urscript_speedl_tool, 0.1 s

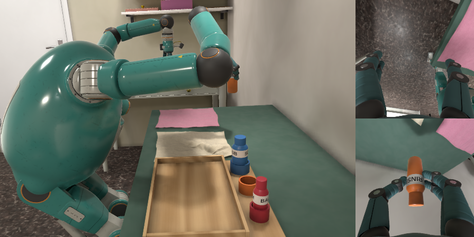R 183 192 1039, 48 84 24, -46 1 89, 29, tips 0 -23 145, 12 23 146, -12 23 146. L -54 238 1527, 0 100 0, 24 0 -97, 126, tips 0 75 145, 12 -74 147, -12 -74 147. Base. Camera 1196, -1 32 95, 100 4 0

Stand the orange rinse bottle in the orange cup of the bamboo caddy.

speedl(in_tool([0.089, -0.214, -0.072, 0.17, 0.00, 0.27]), a=5) # right
rq_move(227) # right
set_thumb([0.000, 0.000, 0.000]) # right
set_index([0.000, 0.000, 0.000]) # right
set_middle([0.000, 0.000, 0.000]) # right
speedl(in_tool([0.000, 0.000, 0.000, 0.00, 0.00, 0.00]), a=5) # left
rq_move(0) # left
set_thumb([0.000, 0.000, 0.000]) # left
set_index([0.000, 0.000, 0.000]) # left
set_middle([0.000, 0.000, 0.000]) # left
set_base([0.000, 0.000, 0.00])
